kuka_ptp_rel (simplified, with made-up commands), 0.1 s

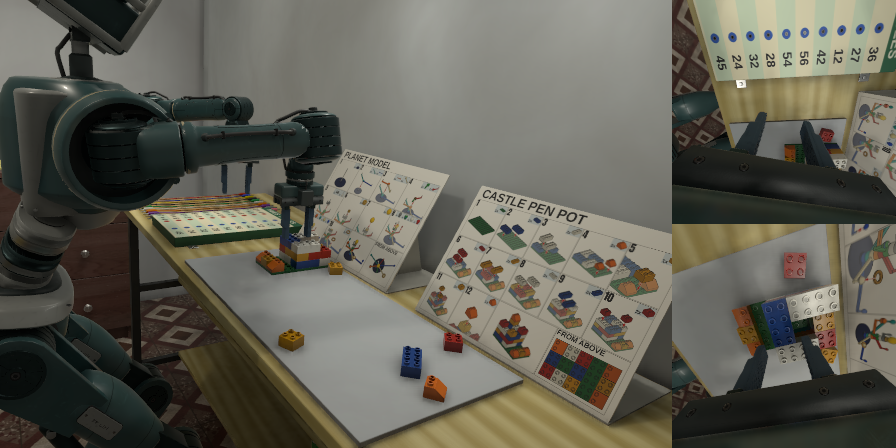R joints 97 13 -103 82 -82 80 -19, 483 -9 96, 0 0 -100, 100 -4 0, 48. L joints 93 52 -85 113 95 -96 136, 414 206 163, 0 0 -100, 96 -28 0, 48. Torso joints 308. Base. Camera -106 -1029 441, 55 80 -26, 83 -55 8

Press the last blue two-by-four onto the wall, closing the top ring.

R: PTP_REL {A1 0.38, A2 4.13, A3 -0.08, A4 3.10, A5 -0.20, A6 -0.23, A7 0.89}
